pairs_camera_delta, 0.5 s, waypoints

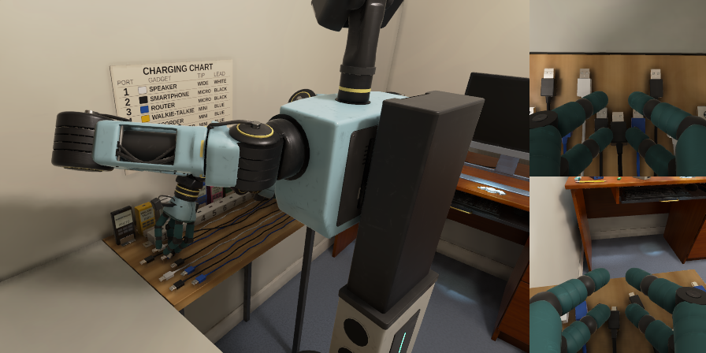R 67 48 1171, 67 15 72, 65 34 -68, 13, tips 19 -14 131, 19 14 131, -19 15 131, -19 -15 131. L -246 180 837, -32 94 9, -75 -31 59, 17, tips 19 17 131, 19 -16 131, -19 -12 130, -19 15 131. Base. Camera 579, 5 -91 -42

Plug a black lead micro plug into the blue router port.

R: position x=-7 y=+19 z=+11 rotation rx=-0.1 ry=-1.2 rz=-0.6 grip=+1 thumb thumb_x=+0 thumb_y=+0 thumb_z=+0 index index_x=+0 index_y=+1 index_z=-1 middle middle_x=+0 middle_y=+0 middle_z=+0 ring ring_x=+0 ring_y=+0 ring_z=+0 | L: position x=+0 y=+0 z=+0 grip=+1 thumb thumb_x=+0 thumb_y=-1 thumb_z=+0 index index_x=+0 index_y=+0 index_z=+0 middle middle_x=+0 middle_y=+12 middle_z=-6 ring ring_x=+0 ring_y=-13 ring_z=-5 | base forward=+0 left=+0 turn_left=+0.0
